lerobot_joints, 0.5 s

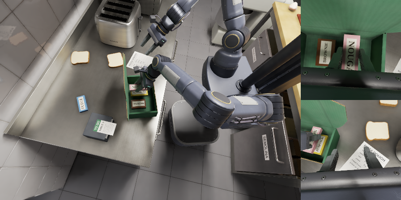R joints 47 32 57 113 99 -26 37, 547 -200 188, 63 24 -74, 36 -93 0, 58. L joints -1 66 42 86 84 -61 84, 594 -18 87, 50 3 -87, 5 -100 0, 37. Torso joints 577. Base. Camera 597 381 783, -9 -41 -91, -100 6 7
{"right_j1.pos": 47.4, "right_j2.pos": 32.1, "right_j3.pos": 57.3, "right_j4.pos": 113.2, "right_j5.pos": 99.2, "right_j6.pos": -25.7, "right_j7.pos": 37.3, "right_grip.pos": 53, "left_j1.pos": -0.8, "left_j2.pos": 66.0, "left_j3.pos": 42.3, "left_j4.pos": 85.7, "left_j5.pos": 84.2, "left_j6.pos": -61.4, "left_j7.pos": 84.2, "left_grip.pos": 33, "t1.pos": 576.5, "forward.pos": 0.0, "left.pos": 0.0, "turn_left.pos": 0.0}

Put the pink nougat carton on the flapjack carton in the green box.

{"right_j1.pos": 47.5, "right_j2.pos": 32.1, "right_j3.pos": 57.3, "right_j4.pos": 113.3, "right_j5.pos": 99.2, "right_j6.pos": -25.7, "right_j7.pos": 37.3, "right_grip.pos": 53, "left_j1.pos": -0.6, "left_j2.pos": 70.6, "left_j3.pos": 38.8, "left_j4.pos": 85.4, "left_j5.pos": 79.1, "left_j6.pos": -57.9, "left_j7.pos": 88.4, "left_grip.pos": 32, "t1.pos": 576.6, "forward.pos": 0.0, "left.pos": 0.0, "turn_left.pos": 0.0}
